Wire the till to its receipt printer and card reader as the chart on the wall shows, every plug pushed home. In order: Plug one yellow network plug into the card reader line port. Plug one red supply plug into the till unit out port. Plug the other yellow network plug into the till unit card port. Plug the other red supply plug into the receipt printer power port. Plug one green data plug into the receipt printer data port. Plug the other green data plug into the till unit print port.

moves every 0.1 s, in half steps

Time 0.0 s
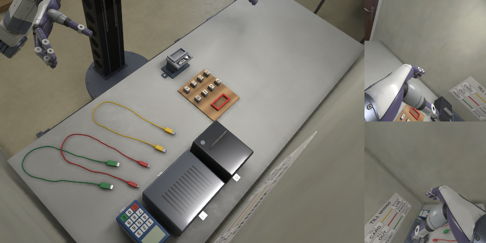C559 R449642384579523444442499418096t515488623i521606624m504606625r487607622l472604602e377699436 L568650461500530405400494498096t515512623i521394624m504394625r487393622l472396602e577697547

hold
Rm500498500
Ri498500500m500481499r500489501l500498501
Ri496500500m500456485r500458494l502476507
Ri495500500m502445462r502437467l506446496
Rm502458456r503449447l507439468
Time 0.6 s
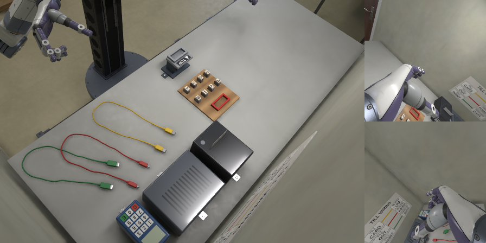C559 R449642384579523444442499418076t515488623i517605624m505553600r488551603l476563606e377699436 L568650461500530405400494498096t515512623i521394624m504394625r487393622l472396602e577697547

Ri498500500m502482469r502476456l504462454
Rr501496479l502489463
Rm500499494l501500486
Rt500501500i500499500m500500495r500501495l501500494
R505512489503498506500t500511501i500489501r500501496
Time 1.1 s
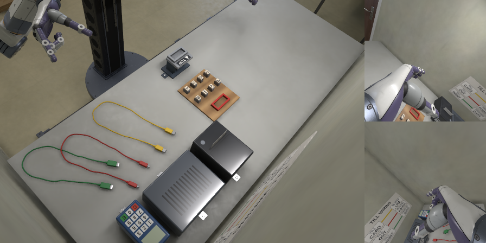C559 R449643384579523444443499418070t515489623i516604624m506544575r490540568l479539561e377699436 L568650461500530405400494498096t515512623i521394624m504394625r487393622l472396602e577697547

R513532474508496513500t500514501i500488501
R524552459512494519500t500515501i500485501
R530566446515492524500t500513500i500486500
R533574440516490530500t500513500i500487500
R535578438517490530500t500513500i500489500e486456485
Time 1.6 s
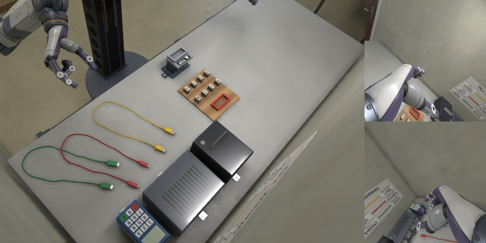C559 R456657373576544452448497414039t515509624i516583625m506544574r490540566l479539559e375696435 L568650461500530405400494498096t515512623i521394624m504394625r487393622l472396602e577697547

R535580438517490528500t500512500i500490500m500500499r500500499l500500499e486448481
R535584440515492526500t500503500i500496500m501500500l500500501e492444479
R534586442513492525500t500501500l500500501e497440476
R534584442510494521500t501510498i501488498m500500499r500500499l500500499e499430474
R529576450510494517500t500501500i500501500m499500500r500500501l500501500e503428473
